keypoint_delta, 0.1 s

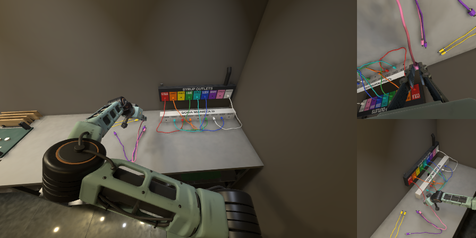R -243 563 589, 11 83 55, -98 2 17, 14. Base. Head -4 44. Camera 757, 0 69 72, 100 0 0

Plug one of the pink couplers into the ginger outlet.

R499441498485511485513511480 E501501
